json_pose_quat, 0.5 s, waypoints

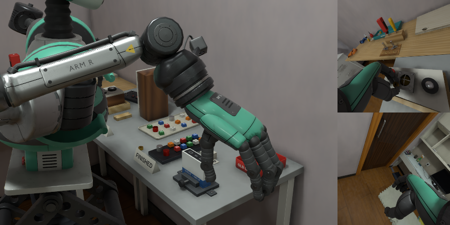R 261 -479 343, 1 -1 -100, 77 -63 1, 60, tips 15 9 124, 21 84 125, 4 84 125, -12 85 122, -27 87 109. L 147 679 119, 6 11 -99, 83 -55 -1, 12, tips 15 -31 124, 24 -57 126, 6 -59 125, -10 -43 56, -22 -42 51. Base. Camera 50 -907 645, 24 89 -39, 96 -27 -3
{"right": {"position": [0.261, -0.479, 0.343], "rotation": [0.008, 0.903, 0.429, 0.000], "gripper": 0.060, "thumb": [0.015, 0.009, 0.124], "index": [0.021, 0.084, 0.125], "middle": [0.004, 0.084, 0.125], "ring": [-0.012, 0.085, 0.122], "little": [-0.027, 0.087, 0.109]}, "left": {"position": [0.147, 0.679, 0.119], "rotation": [0.033, -0.879, -0.472, -0.054], "gripper": 0.012, "thumb": [0.015, -0.031, 0.124], "index": [0.024, -0.057, 0.126], "middle": [0.006, -0.059, 0.125], "ring": [-0.010, -0.043, 0.056], "little": [-0.022, -0.042, 0.051]}, "base": [0.000, 0.000, 0.000]}

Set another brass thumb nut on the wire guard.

{"right": {"index": [0.021, 0.085, 0.126], "middle": [0.004, 0.085, 0.125]}, "left": {"position": [0.147, 0.678, 0.144], "rotation": [0.033, -0.879, -0.472, -0.055], "gripper": 0.024, "thumb": [0.015, -0.027, 0.124], "index": [0.024, -0.067, 0.125], "middle": [0.006, -0.066, 0.125], "ring": [-0.010, -0.041, 0.061], "little": [-0.022, -0.040, 0.055]}}
